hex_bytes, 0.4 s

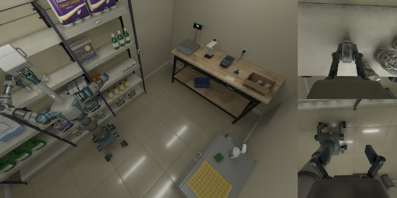R -891 1508 999, -6 100 5, 75 1 67, 96. L -1516 992 931, -23 94 27, 75 0 66, 24. Base. Camera 2365, -7 82 57, 100 8 0

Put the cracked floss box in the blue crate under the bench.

80080080080080080000080B80474B800800800C96800800800
